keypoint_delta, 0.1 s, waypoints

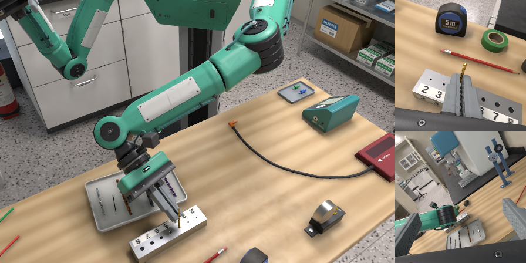R -412 368 743, 39 7 -92, -86 39 -33, 110. L -35 619 409, 62 52 -58, -68 0 -73, 3. Camera 684, 1 69 73, 100 -2 0

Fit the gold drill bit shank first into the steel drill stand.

R500500500499500500499500500 L500507500502500503496500497
